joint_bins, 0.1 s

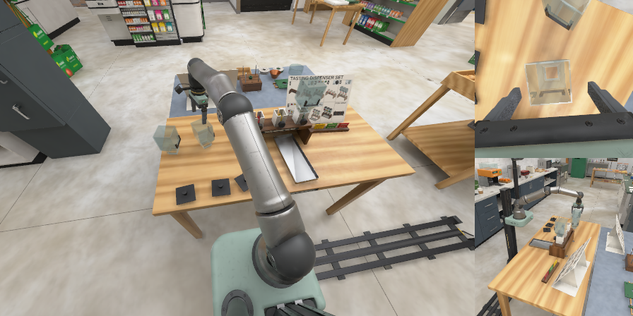R joints -14 56 5 44 6 81 -99, 695 227 222, -7 16 -98, 91 42 0, 108. Torso joints 588. Base. Camera 6 138 741, 59 -10 -80, -16 -99 0

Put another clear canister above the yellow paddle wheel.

128 128 128 130 128 126 128 250 128 128 128 128
